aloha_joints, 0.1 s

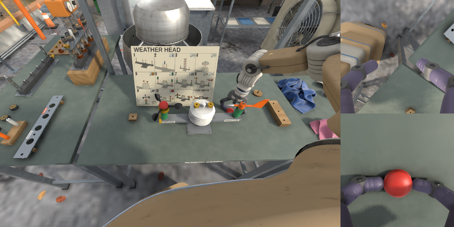R joints 85 53 -125 69 -52 10 -99, 384 -498 -2, 0 1 -100, -87 -50 0, 35, tips 0 -25 130, 0 27 130. L joints 141 59 -133 117 -81 22 -19, 322 407 253, 0 0 -100, 94 34 0, 56, tips 0 37 146, 0 -36 146. Torso joints 599. Base. Camera 84 -27 599, 55 -22 -81, -37 -93 0
[2.461, 1.022, -2.324, 2.043, -1.415, 0.389, -0.334, 0.45, 0.000, 0.037, 0.146, 0.000, -0.036, 0.146, 1.486, 0.921, -2.175, 1.207, -0.909, 0.178, -1.731, 0.28, 0.000, -0.025, 0.130, 0.000, 0.027, 0.130, 0.599, 0.000, 0.000, 0.000]

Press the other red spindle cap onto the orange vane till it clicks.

[2.462, 1.023, -2.323, 2.044, -1.415, 0.389, -0.334, 0.45, 0.000, 0.037, 0.146, 0.000, -0.036, 0.146, 1.483, 0.922, -2.175, 1.207, -0.906, 0.178, -1.731, 0.15, 0.000, -0.019, 0.126, 0.000, 0.013, 0.124, 0.599, 0.000, 0.000, 0.001]
